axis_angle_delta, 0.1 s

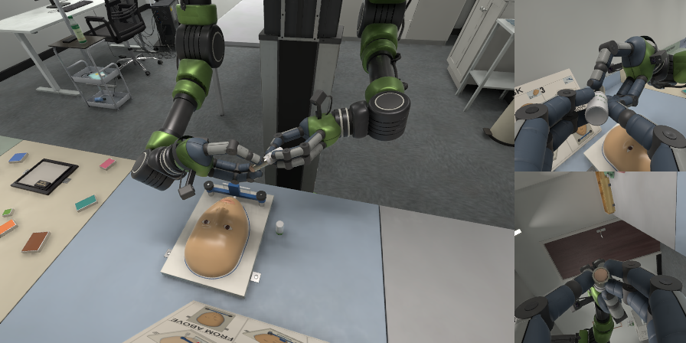R 424 8 1096, -14 99 -7, -18 -9 -98, 9, tips 0 -14 145, 12 12 146, -12 12 147. L 391 40 1097, 76 -65 -8, -64 -72 -25, 9, tips 0 13 144, 12 -14 146, -12 -11 146. Base. Camera 736 121 1425, -65 -23 -72, -28 96 -5

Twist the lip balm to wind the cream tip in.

right position: 0.0 0.0 0.0; rotation: -0.60 0.28 -0.75 0.1; gripper: 0.0; thumb: 0.0 0.8 -0.3; index: 0.0 -0.5 -0.2; middle: 0.0 -0.7 -0.3
left position: 0.0 0.0 -0.1; rotation: 0.75 -0.66 -0.09 28.9; gripper: 0.0; thumb: 0.0 -2.3 -1.2; index: 0.0 2.2 -1.0; middle: 0.0 1.6 -0.7
base: 0.0 0.0 0.0
